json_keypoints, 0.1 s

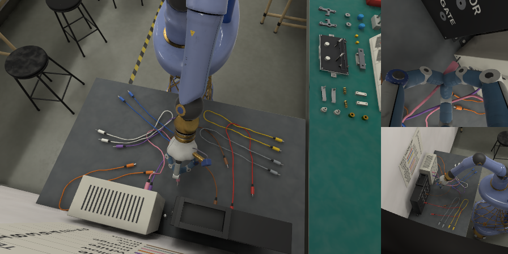R 596 111 109, 53 -1 -85, 40 -88 26, 1, tips 0 -9 132, 6 3 129, -6 6 133. Base. Camera 727 165 809, -39 -7 -92, -22 98 2
{"arm": {"points": [532.7, 112.5, 211.2, 591.9, 120.5, 106.6, 600.2, 102.4, 112.0], "thumb": [0.0, -9.1, 132.4], "index": [6.4, 2.7, 129.3], "middle": [-6.1, 6.5, 133.4]}, "base": [0.0, 0.0, 0.000]}

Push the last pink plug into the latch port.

{"arm": {"points": [534.1, 113.6, 244.2, 593.2, 121.5, 139.5, 601.3, 103.9, 144.7], "thumb": [0.0, 2.4, 124.9], "index": [-4.1, -2.2, 121.8], "middle": [8.9, -5.0, 119.4]}, "base": [0.1, 0.0, 0.000]}
